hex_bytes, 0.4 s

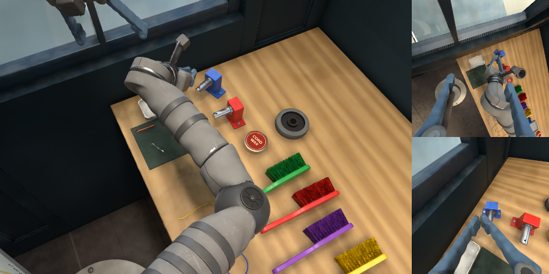R -31 725 627, 32 68 65, 90 0 -44, 2. L -185 493 532, 22 95 21, 97 -21 -7, 124. Camera 851, 2 86 50, 100 -2 0

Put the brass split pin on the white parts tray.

5F25938187427FB8BFFFF7FF802800800800801000
